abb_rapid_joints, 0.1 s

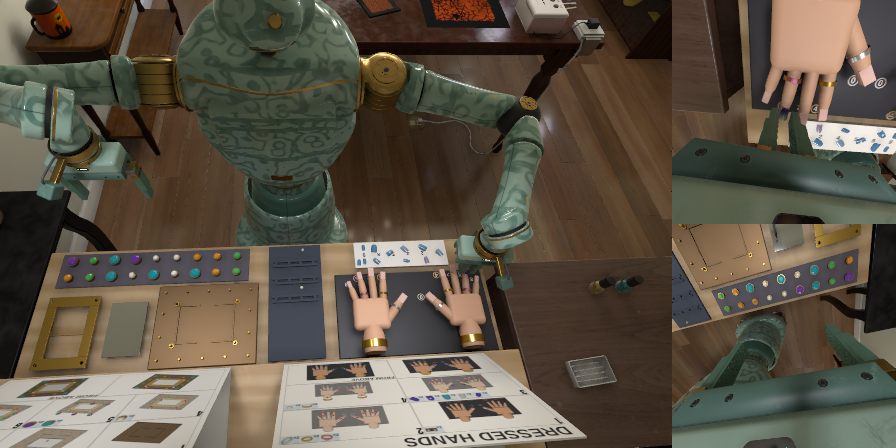R joints 141 70 -93 129 -110 134 -167, 368 -294 1045, 0 0 -100, 0 -100 0, 110. L joints 87 79 -74 105 122 -109 -127, 467 447 851, 0 0 -100, -12 -99 0, 15. Torso joints 204. Base. Camera 784 75 1682, -47 7 -88, 5 100 5
T_ROB_R: MoveAbsJ [141.1,70.0,-93.1,128.5,-109.9,134.4,-167.4], vmax, fine, tool0;
T_ROB_R: g_MoveTo 110.0;
T_ROB_L: MoveAbsJ [86.7,79.3,-73.6,105.1,121.6,-109.1,-126.6], vmax, fine, tool0;
T_ROB_L: g_MoveTo 15.2;
Set_torso [204.5];
Set_base [0.0,0.0,0.0];

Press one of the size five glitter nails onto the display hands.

T_ROB_L: MoveAbsJ [86.9,79.4,-73.5,105.3,121.9,-109.5,-126.3], vmax, fine, tool0;
Set_base [0.0,-0.1,0.0];
